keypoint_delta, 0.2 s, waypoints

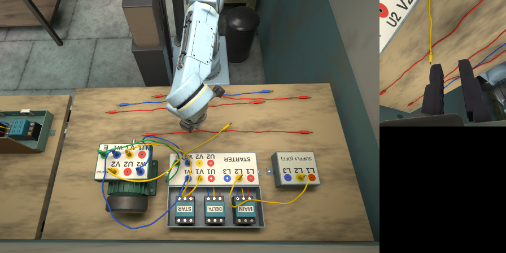R -6 610 270, 6 99 9, -83 0 56, 17. Base. Camera 779, -4 92 40, 100 4 0

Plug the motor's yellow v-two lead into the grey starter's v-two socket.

R534557497542485540548485548 B500500500
